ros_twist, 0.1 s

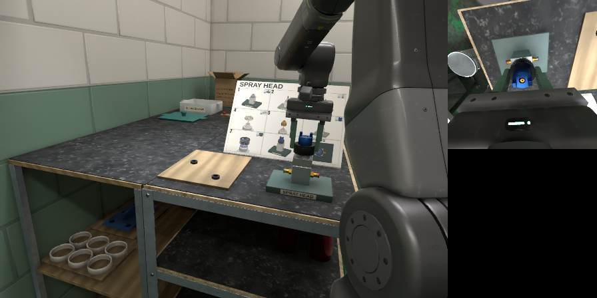R 528 -100 1036, 0 0 -100, 50 87 0, 52. Base. Camera -134 236 1237, 94 -16 -30, -16 -99 3

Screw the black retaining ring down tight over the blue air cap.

twist: {linear: {x: 0.000, y: 0.000, z: 0.000}, angular: {x: -0.01, y: 0.01, z: -2.21}}
gripper: {position: 0.044}
cmd_vel: {linear: {x: 0.000, y: 0.000}, angular: {z: 0.00}}
